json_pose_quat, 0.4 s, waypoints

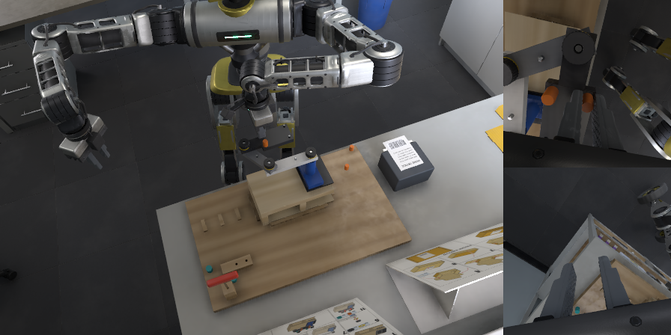R 431 -366 302, 0 0 -100, -94 34 0, 28. L 325 53 259, 0 -1 -100, -94 -33 0, 13. Base. Camera 980 135 1109, -53 -10 -84, -3 99 -10
{"right": {"position": [0.431, -0.366, 0.302], "rotation": [0.002, 0.575, -0.818, 0.001], "gripper": 0.028}, "left": {"position": [0.325, 0.053, 0.259], "rotation": [0.002, 0.815, -0.579, 0.003], "gripper": 0.013}, "base": [0.000, 0.000, 0.000]}

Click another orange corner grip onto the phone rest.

{"right": {"position": [0.430, -0.366, 0.302], "rotation": [0.005, 0.576, -0.817, 0.002]}, "left": {"position": [0.325, 0.052, 0.262], "rotation": [0.001, 0.815, -0.579, -0.001], "gripper": 0.028}}
